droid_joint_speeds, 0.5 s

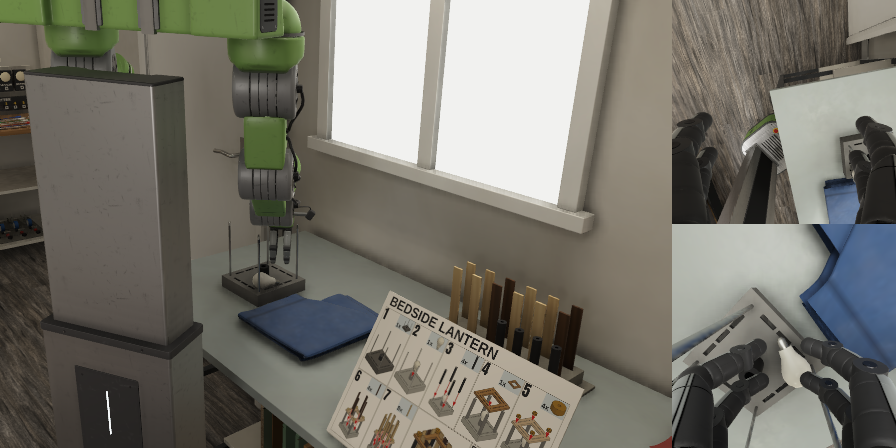R joints -20 6 35 57 140 119 -42, 515 -36 125, 0 1 -100, -93 -36 -1, 30, tips 18 -23 147, 18 23 147, -18 23 147, -18 -23 147. L joints 30 -4 84 36 110 160 -142, 469 422 339, 0 -1 -100, 75 -66 0, 126, tips 18 74 147, 18 -74 147, -18 -74 147, -18 74 147. Torso joints 841. Base. Camera -1012 -714 826, 89 30 -34, 34 -94 4

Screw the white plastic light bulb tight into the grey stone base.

[0.00, 0.12, -0.25, -0.13, 0.18, -0.37, 0.05, 0.73, 0.000, -0.003, 0.000, 0.000, 0.002, 0.000, 0.000, 0.002, 0.000, 0.000, -0.002, 0.000, 0.00, -0.01, 0.01, 0.00, 0.00, 0.00, 0.00, 0.00, 0.000, 0.000, 0.000, 0.000, 0.000, 0.000, 0.000, 0.000, 0.000, 0.000, 0.000, 0.000, 0.000, 0.000, 0.000, 0.000]
